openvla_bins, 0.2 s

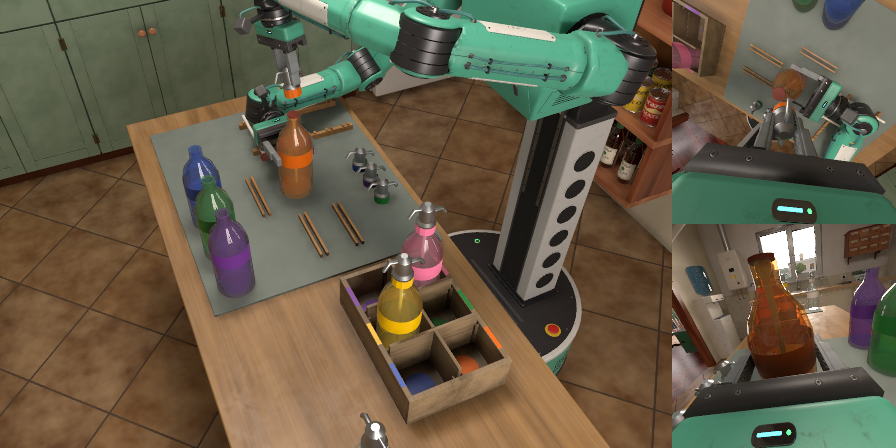R -91 -158 1440, 46 63 -63, -89 33 -31, 79. L -97 -309 1346, 17 81 56, -63 -35 69, 27. Base. Camera 1055, -2 -70 -71

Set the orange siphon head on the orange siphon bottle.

132 138 137 128 127 127 159 125 142 138 128 128 128 3 128 128 128
